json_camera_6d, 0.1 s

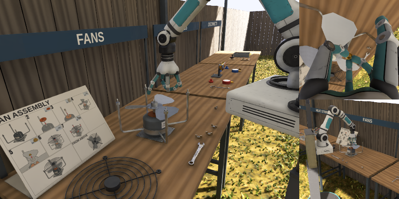R 93 -45 1001, 6 93 35, 48 28 -83, 12, tips 0 -14 132, 94 -30 143, 8 11 132, -8 12 132, -94 -30 142. Base. Camera 526, -6 -94 -35
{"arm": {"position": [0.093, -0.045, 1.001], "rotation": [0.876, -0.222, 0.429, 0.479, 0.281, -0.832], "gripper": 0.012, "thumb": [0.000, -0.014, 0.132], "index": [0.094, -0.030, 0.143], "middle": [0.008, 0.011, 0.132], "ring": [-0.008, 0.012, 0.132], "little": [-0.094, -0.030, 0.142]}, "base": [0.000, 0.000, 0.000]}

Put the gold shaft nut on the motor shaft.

{"arm": {"position": [0.048, -0.030, 0.983], "rotation": [0.826, -0.241, 0.509, 0.560, 0.260, -0.786], "gripper": 0.000, "thumb": [0.000, -0.012, 0.130], "index": [0.094, -0.031, 0.143], "middle": [0.006, 0.010, 0.130], "ring": [-0.006, 0.010, 0.130], "little": [-0.094, -0.030, 0.142]}, "base": [0.000, 0.000, 0.000]}
